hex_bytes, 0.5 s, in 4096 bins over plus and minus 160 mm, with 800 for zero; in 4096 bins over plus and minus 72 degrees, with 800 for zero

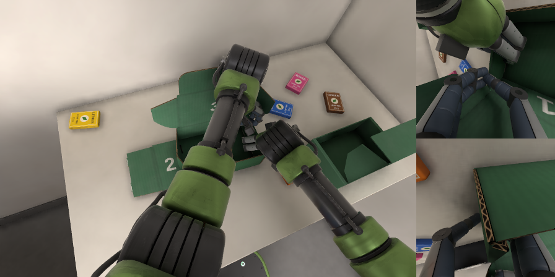R 174 614 320, -30 88 37, -92 -17 -35, 3, tips 0 -14 142, 12 5 142, -12 6 145. L 160 530 347, 55 81 20, -78 59 -23, 0, tips 0 3 144, 12 -4 146, -12 -5 146. Base. Camera 636, 6 88 47, 100 -6 0

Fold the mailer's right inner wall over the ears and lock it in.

800800800800800800FFF8008008008008008008008008008118E091B800800800FFF8007E17E98008197F680081F7F4800800800
